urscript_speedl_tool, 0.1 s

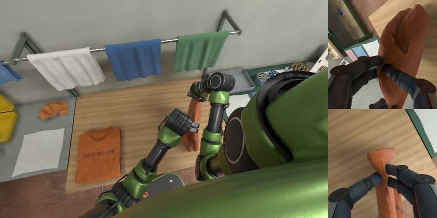R 179 653 444, 11 96 26, 97 -5 -25, 2, tips 0 -8 142, 12 11 146, -12 11 145. L 139 654 272, 63 76 16, -74 53 42, 0, tips 0 7 142, 12 -9 145, -12 -10 145. Base. Head -25 60. Camera 1813, 0 87 50, 100 0 0

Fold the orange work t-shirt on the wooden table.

speedl(in_tool([-0.044, -0.122, 0.048, -0.24, -0.13, -0.34]), a=5) # right
rq_move(255) # right
set_thumb([0.000, 0.000, 0.000]) # right
set_index([0.000, 0.000, 0.000]) # right
set_middle([0.000, 0.000, 0.000]) # right
speedl(in_tool([0.046, 0.083, -0.005, 0.20, -0.02, -0.42]), a=5) # left
rq_move(255) # left
set_thumb([0.000, 0.000, 0.000]) # left
set_index([0.000, 0.000, 0.000]) # left
set_middle([0.000, 0.000, 0.000]) # left
set_base([0.000, 0.000, 0.00])
set_head([0.00, 0.00])
